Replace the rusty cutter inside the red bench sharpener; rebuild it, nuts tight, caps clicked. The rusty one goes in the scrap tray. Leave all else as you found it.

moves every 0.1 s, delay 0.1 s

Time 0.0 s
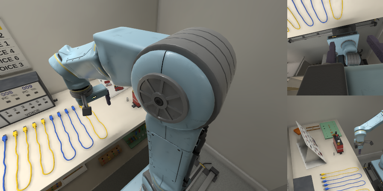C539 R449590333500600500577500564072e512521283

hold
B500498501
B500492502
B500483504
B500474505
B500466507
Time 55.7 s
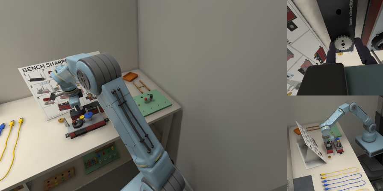C539 R409624375500600500549500413045e470544327

R499495501
R498492502
R499492502
R500493500
R503487491
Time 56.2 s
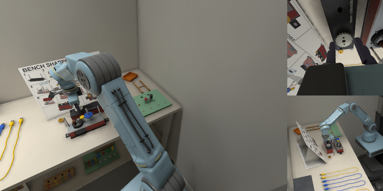C539 R409621375500600500549500413045e470543327

R505480480
R508481468
R510487460500500500474
R511493455
R511497457
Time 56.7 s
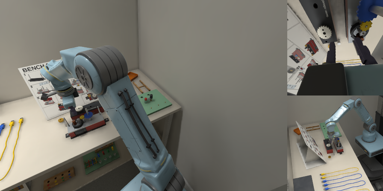C539 R413613360499600501549501413042e476536317

R508501467
R506503478
R503503489
hold
hold
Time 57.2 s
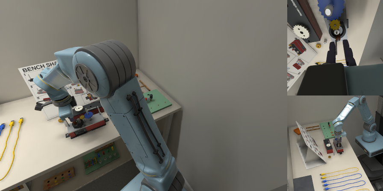C539 R416614347499600501549501413019e481530308

hold
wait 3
R500507500
R500515500
R499518500
R500516500
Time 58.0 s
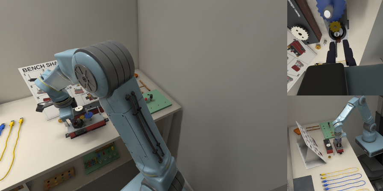C539 R416617347500600500549501413019e480531309

R501511499
R501505498
R501502498
hold
hold
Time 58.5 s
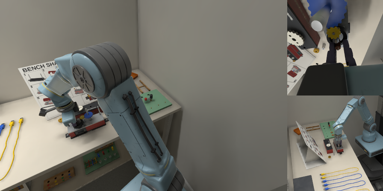C539 R416622346500600500549501413019e479532310

R500500500500500500489
hold
hold
hold
hold
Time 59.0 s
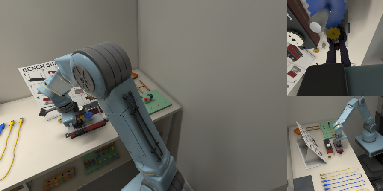C539 R416622346500600500549500413011e479532310

R500500500500500500496
hold
hold
R500495500
R500488500
